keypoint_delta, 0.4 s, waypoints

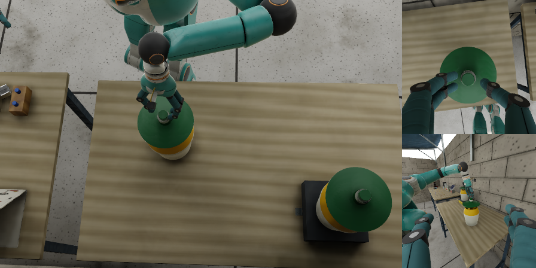R -530 932 699, 81 7 -57, -57 -2 -82, 126, tips 0 -75 146, 12 74 147, -12 74 147. L -151 1031 413, -5 97 -25, -98 0 22, 40, tips 0 29 145, 12 -28 146, -12 -28 147. Base. Camera 1318, -4 95 32, 100 4 0

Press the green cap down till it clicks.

R501500500 L499494500506500499498500501t500500500i500500500m500500500 B500500500
